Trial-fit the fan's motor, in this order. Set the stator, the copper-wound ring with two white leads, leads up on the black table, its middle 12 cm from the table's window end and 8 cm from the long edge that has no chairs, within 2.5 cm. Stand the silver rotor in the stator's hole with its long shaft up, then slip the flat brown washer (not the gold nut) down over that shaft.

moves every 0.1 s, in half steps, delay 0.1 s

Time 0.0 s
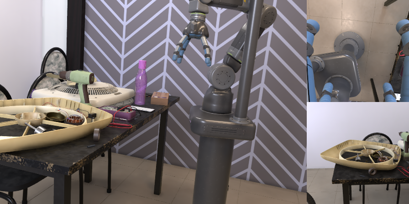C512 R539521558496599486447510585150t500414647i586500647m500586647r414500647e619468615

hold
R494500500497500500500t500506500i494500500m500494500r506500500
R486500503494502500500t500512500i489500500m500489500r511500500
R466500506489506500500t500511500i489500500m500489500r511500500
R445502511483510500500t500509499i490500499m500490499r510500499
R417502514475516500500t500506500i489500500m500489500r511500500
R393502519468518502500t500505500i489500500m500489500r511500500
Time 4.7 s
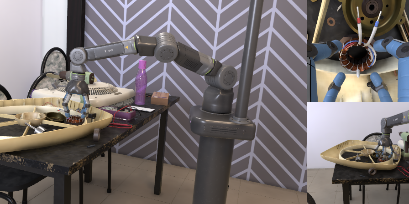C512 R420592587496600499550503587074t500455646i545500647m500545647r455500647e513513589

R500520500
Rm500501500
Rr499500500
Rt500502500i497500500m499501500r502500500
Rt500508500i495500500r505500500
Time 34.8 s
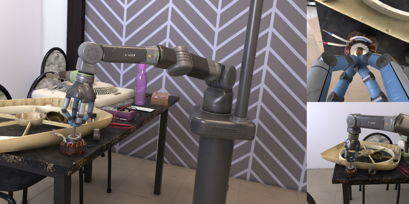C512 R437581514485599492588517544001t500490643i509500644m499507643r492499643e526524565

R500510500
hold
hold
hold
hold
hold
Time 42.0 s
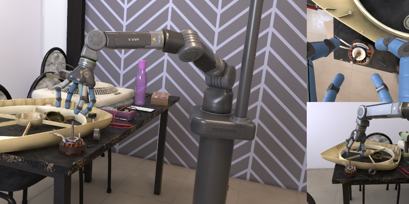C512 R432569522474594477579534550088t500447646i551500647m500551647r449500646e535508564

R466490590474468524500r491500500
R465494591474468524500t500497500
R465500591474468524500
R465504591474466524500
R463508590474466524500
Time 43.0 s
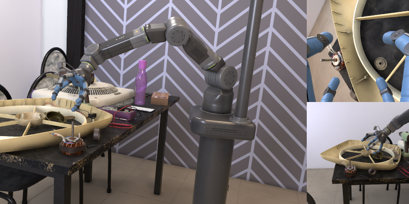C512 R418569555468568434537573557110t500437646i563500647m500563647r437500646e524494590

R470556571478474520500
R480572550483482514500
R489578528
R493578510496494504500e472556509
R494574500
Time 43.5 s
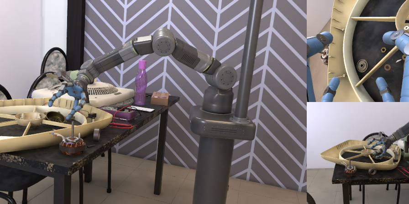C512 R412581568473553420517585550110t500437646i563500647m500563647r437500646e511507603

R490556490
R481534482
R476516476
R477508475
R484508482
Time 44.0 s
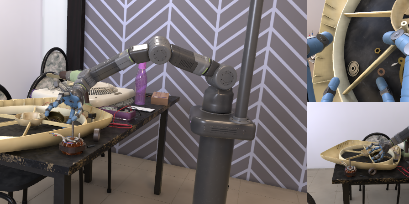C512 R409590565474553420516585551110t500437646i563500647m500563647r437500646e507516603

R490508490
R496508496
hold
hold
hold
R507500507
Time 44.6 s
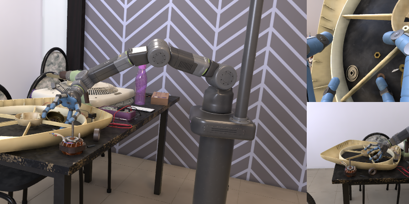C512 R408591564473553420516585551110t500437646i563500647m500563647r437500646e507519602

R514500514
R524500524
R529500531
R532500533
R532498533
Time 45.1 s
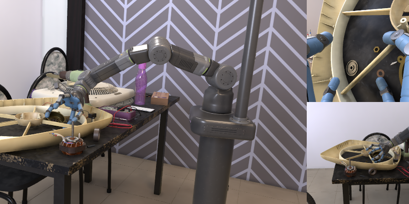C512 R410591566473553420516585551110t500437646i563500647m500563647r437500646e508516603

R530494529
R526486525t500505500i497500500m500497500r503500500
R519472518501502499500t500511500i491500500m500492500r509500500
R510462510504504496500t500513500i488500500m500488500r512500500
R504464504513510490500t500509500i488500500m500488500r512500500
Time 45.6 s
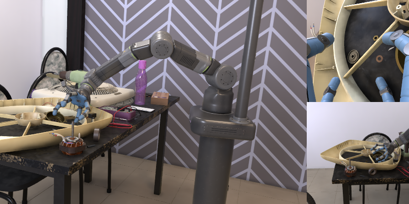C512 R416589572473553420517585550103t500442647i560500647m500560647r440500646e510510603

R501474504522514483500i488500500m500488500r512500500
R501484504529520478500t500507500i488500500m500488500r512500500
R502492507532524475500t500511500i488500500m500488500r512500500
R503494506532524475500t500512500i488500500m500488500r512500500
R502496507532524475500t500512500i488500500m500488500r512500500
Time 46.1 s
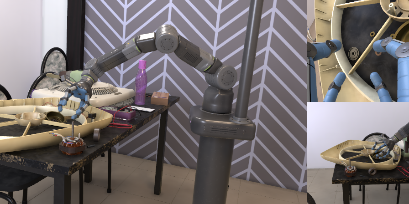C512 R417585574472565429529576558075t500453647i544500647m500544647r456500647e515503598

R500496506532524475500t500512500i488500500m500488500r512500500
R501498504535526475500t500512500i488500500m500488500r512500500
R500500503535526475500t500512500i488500500m500488500r512500500
R500500503535526475500t500503499i495500499m500495499r504500499
R500502506535526475500t500512495i482500492m500481492r518500492
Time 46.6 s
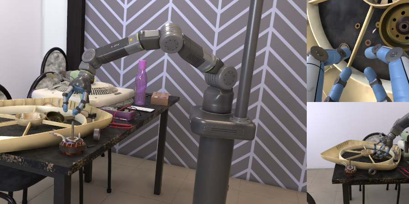C512 R418585576476585454554552567035t500474647i525500647m500526647r475500647e518502589

R501504504534524474500t500504500i496500500m500496500r504500500
R501506504534524474500t500507498i490500496m500490496r510500496
R499506504534524474500t500514493i480500489m500480489r520500489
R499508504534524474500t500498501i503500502m500503502r497500502
R499514504532524475500t500504499i495500498m500494498r505500498
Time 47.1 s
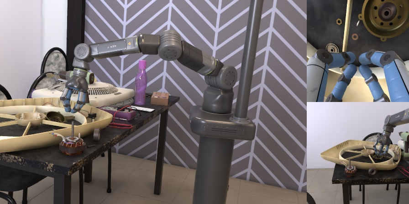C512 R418586577487597479572524565009t500486643i510500641m500510642r490500641e517511584

R500524506529522478500t500493505i511501506m500510506r489501506
R501532504524518484500t500496503
R503536503515512490500
R501534501m500504501
R500524500
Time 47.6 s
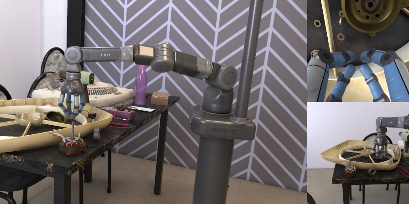C512 R418591579499600499583501556020t500482647i518500646m500517647r482500646e510525588

hold
hold
hold
hold
R497498497499502501500t500495500i506500500m500506500r495500500
R494494497497504506500t500489500i511500500m500511500r489500500
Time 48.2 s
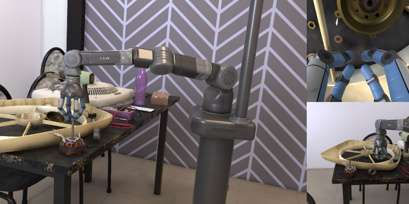C512 R418594579500600500583500556022t500481647i519500647m500519646r481500647e510527588

R489490495496508513500t500484500i516500500m500516500r484500500
R487486493495510517500t500482500i518500500m500518500r482500500
R484486493495512520500t500482500i519500500m500519500r481500500
R483484492495514520500t500482500i519500500m500519500r481500500
R483486492495514520500t500482500i519500500m500520500r481500500
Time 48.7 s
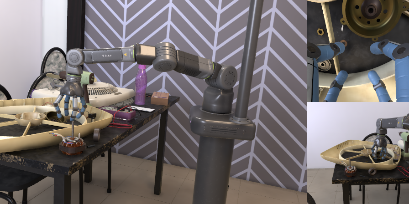C512 R416591578490599497586510550068t500457647i541500647m500541647r459500647e513522584

R484484490493514521500i514500500m500514500r486500500
R484486490493512521500
R483484492493512521500
R483486492495512520500
R483484492495514520500
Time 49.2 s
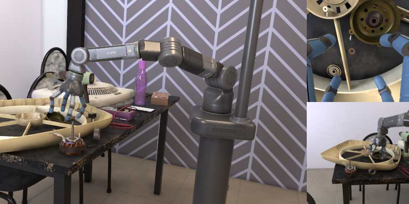C512 R412589576475597494588525541099t500442647i557500647m500557647r443500647e518516578

R483484492495514520500
R483486492495514520500
R484486490493512521500
R483486489493512521500
R483486489493514521500
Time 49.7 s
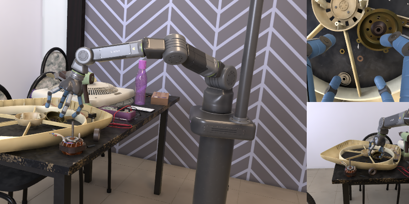C512 R408585574461592493587539532099t500442647i558500647m500557647r442500647e522513574

R481486490495514520500
R481490490495514523500
R480494489495514523500
R481504488495512520500
R481514488495510514500
